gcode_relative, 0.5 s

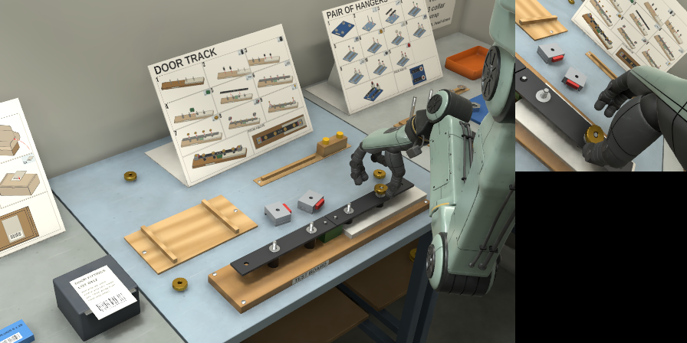R 537 -179 936, 0 0 -100, 94 34 0, 56, tips 20 17 148, 31 93 150, 8 93 149, -13 48 79. Base. Camera -393 662 1812, 71 -41 -57, -48 -88 4

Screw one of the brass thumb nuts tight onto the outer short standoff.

G91 G1 X5.1 Y13.1 Z-0.3 A0.0 B0.0 C0.0 S52.0
M100 (thumb) 0.5 2.1 0.0
M100 (middle) 1.1 -0.3 0.0
M100 (ring) 0.0 0.0 1.0
